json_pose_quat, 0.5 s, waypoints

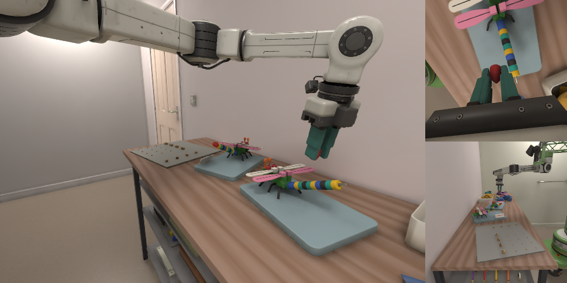R 859 -26 196, 1 22 -97, 100 -8 0, 20. Base. Camera 489 -341 325, 34 91 -23, 94 -35 -1
{"arm": {"position": [0.859, -0.026, 0.196], "rotation": [0.077, -0.729, -0.675, -0.081], "gripper": 0.020}, "base": [0.000, 0.000, 0.000]}

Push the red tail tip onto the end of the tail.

{"arm": {"rotation": [0.076, -0.729, -0.676, -0.081], "gripper": 0.012}, "base": [-0.006, -0.034, -0.075]}
